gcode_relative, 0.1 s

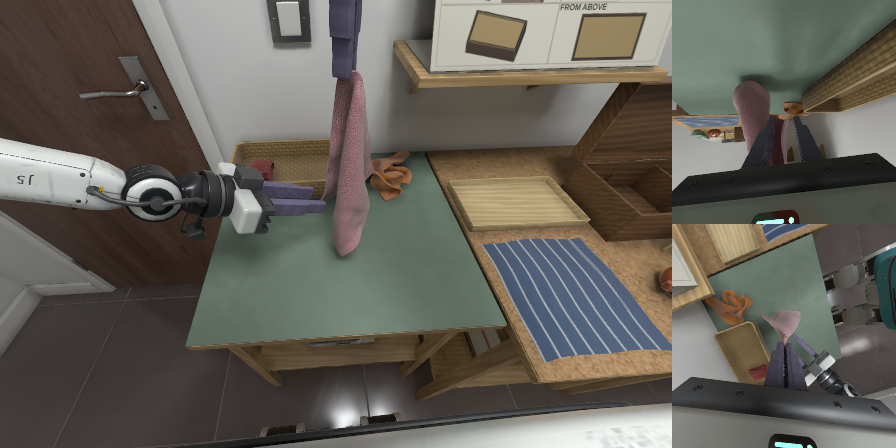R 508 -51 1156, 0 1 -100, -87 50 1, 3. L 508 7 921, 40 -76 -51, 89 46 0, 35. Base. Head -5 50. Camera 146 -8 1274, 64 -6 -77, -9 -100 0

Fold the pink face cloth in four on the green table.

T1 G91 G1 X0.0 Y0.0 Z0.0 A0.0 B0.0 C0.0 S5.7
T2 G91 G1 X3.9 Y-8.1 Z-1.7 A-0.1 B0.0 C-0.1 S32.3
